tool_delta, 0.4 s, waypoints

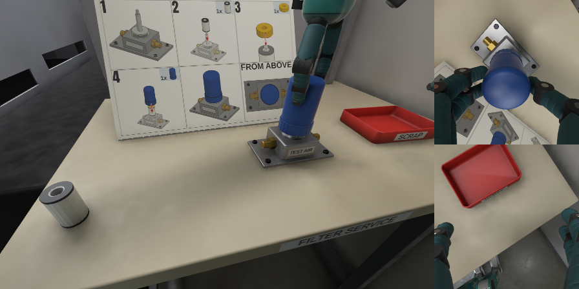R 392 82 247, 13 93 35, 95 -1 -32, 126, tips 0 -75 146, 12 74 147, -12 74 147. L 138 99 292, 0 100 0, -57 0 -82, 43, tips 0 31 145, 12 -30 146, -12 -29 146. Base. Head 0 35. Camera 220, 0 58 82, 100 0 0

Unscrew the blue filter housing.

R500500501t500500500i500500500m500500500 L497497499501500401485t500475492i500516496m500517495 B500500500
